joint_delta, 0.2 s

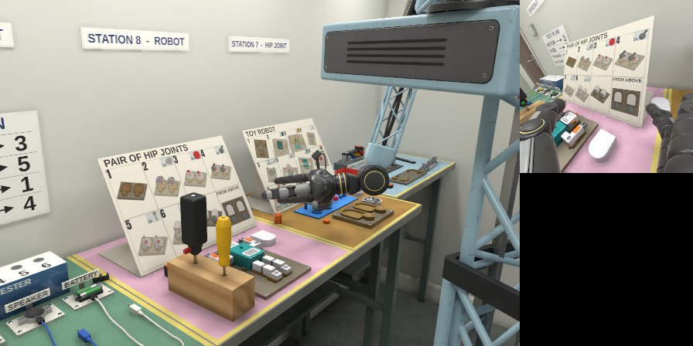R joints 36 89 14 103 -91 -65 94, 627 74 134, 49 86 -17, 82 -52 -26, 142, tips 0 -84 176, 30 123 158, 0 81 178, -30 125 157. Torso joints 820. Camera -384 599 510, 87 -42 -27, -43 -90 1

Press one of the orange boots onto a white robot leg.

R512480506545574537446483t500509500i500502498m500490500r500501499
